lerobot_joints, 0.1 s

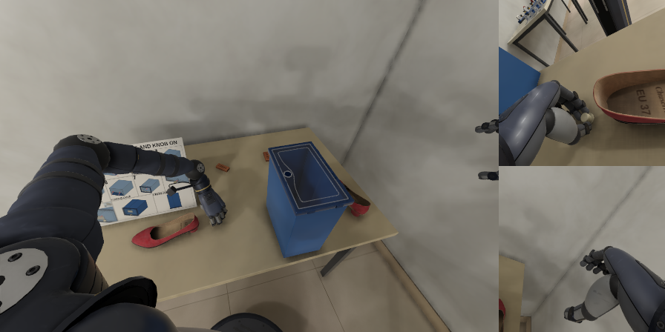R joints 128 83 -120 124 42 -30 58, 567 -300 454, 62 17 -76, 74 19 65, 79, tips 15 0 124, 21 94 125, 4 94 126, -13 94 122, -28 95 107. L joints 76 55 -120 81 132 -58 -119, 411 308 19, 0 0 -100, 50 87 0, 10, tips 15 -33 124, 21 -60 126, 4 -57 125, -12 -53 121, -28 -55 109. Torso joints 742. Base. Head 23 45. Camera 125 31 696, 65 27 -71, 38 -92 0
{"right_j1.pos": 128.1, "right_j2.pos": 82.7, "right_j3.pos": -120.0, "right_j4.pos": 123.5, "right_j5.pos": 42.5, "right_j6.pos": -30.1, "right_j7.pos": 57.6, "right_grip.pos": 82, "right_thumb_x.pos": 14.5, "right_thumb_y.pos": -0.2, "right_thumb_z.pos": 124.3, "right_index_x.pos": 21.2, "right_index_y.pos": 93.7, "right_index_z.pos": 125.4, "right_middle_x.pos": 4.3, "right_middle_y.pos": 93.8, "right_middle_z.pos": 125.5, "right_ring_x.pos": -12.6, "right_ring_y.pos": 94.2, "right_ring_z.pos": 121.7, "right_little_x.pos": -27.6, "right_little_y.pos": 94.8, "right_little_z.pos": 107.1, "left_j1.pos": 75.8, "left_j2.pos": 55.0, "left_j3.pos": -119.6, "left_j4.pos": 80.8, "left_j5.pos": 132.3, "left_j6.pos": -58.2, "left_j7.pos": -118.7, "left_grip.pos": 11, "left_thumb_x.pos": 14.6, "left_thumb_y.pos": -33.1, "left_thumb_z.pos": 123.9, "left_index_x.pos": 21.3, "left_index_y.pos": -60.0, "left_index_z.pos": 125.7, "left_middle_x.pos": 4.0, "left_middle_y.pos": -57.1, "left_middle_z.pos": 124.8, "left_ring_x.pos": -12.3, "left_ring_y.pos": -53.0, "left_ring_z.pos": 121.5, "left_little_x.pos": -28.0, "left_little_y.pos": -54.9, "left_little_z.pos": 109.2, "t1.pos": 741.6, "forward.pos": 0.0, "left.pos": 0.0, "turn_left.pos": 0.0, "pan.pos": 22.5, "tilt.pos": 45.1}

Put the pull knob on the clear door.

{"right_j1.pos": 128.1, "right_j2.pos": 82.7, "right_j3.pos": -120.0, "right_j4.pos": 123.5, "right_j5.pos": 42.5, "right_j6.pos": -30.0, "right_j7.pos": 57.6, "right_grip.pos": 82, "right_thumb_x.pos": 15.0, "right_thumb_y.pos": 0.3, "right_thumb_z.pos": 124.2, "right_index_x.pos": 21.2, "right_index_y.pos": 93.6, "right_index_z.pos": 125.4, "right_middle_x.pos": 4.3, "right_middle_y.pos": 93.6, "right_middle_z.pos": 125.5, "right_ring_x.pos": -12.6, "right_ring_y.pos": 94.3, "right_ring_z.pos": 121.7, "right_little_x.pos": -27.6, "right_little_y.pos": 95.0, "right_little_z.pos": 107.6, "left_j1.pos": 75.8, "left_j2.pos": 54.9, "left_j3.pos": -119.6, "left_j4.pos": 80.8, "left_j5.pos": 132.3, "left_j6.pos": -58.2, "left_j7.pos": -118.7, "left_grip.pos": 0, "left_thumb_x.pos": 16.6, "left_thumb_y.pos": -42.1, "left_thumb_z.pos": 121.9, "left_index_x.pos": 20.3, "left_index_y.pos": -53.0, "left_index_z.pos": 123.7, "left_middle_x.pos": 4.0, "left_middle_y.pos": -55.1, "left_middle_z.pos": 123.8, "left_ring_x.pos": -12.4, "left_ring_y.pos": -52.9, "left_ring_z.pos": 121.5, "left_little_x.pos": -28.0, "left_little_y.pos": -55.0, "left_little_z.pos": 109.2, "t1.pos": 741.6, "forward.pos": 0.0, "left.pos": 0.0, "turn_left.pos": 0.0, "pan.pos": 22.4, "tilt.pos": 45.1}
